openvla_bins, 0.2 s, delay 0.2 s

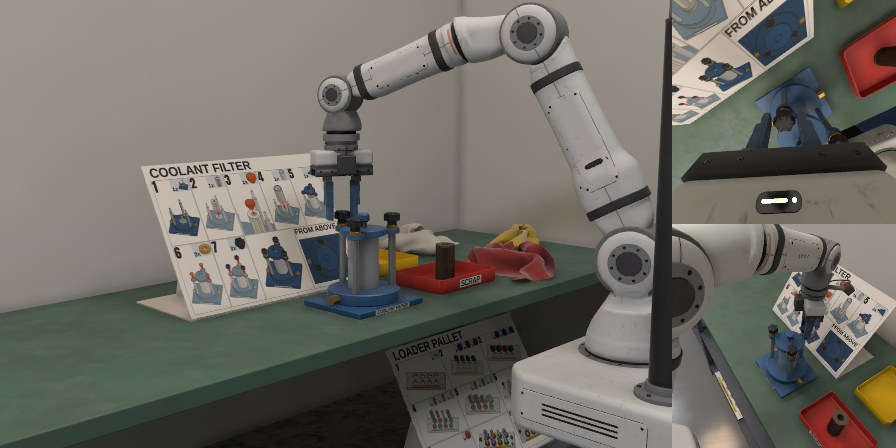R 11 -20 1611, 1 99 15, 96 -5 26, 36. Camera 401, -1 -99 -16

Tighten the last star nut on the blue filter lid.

128 128 128 128 128 128 1
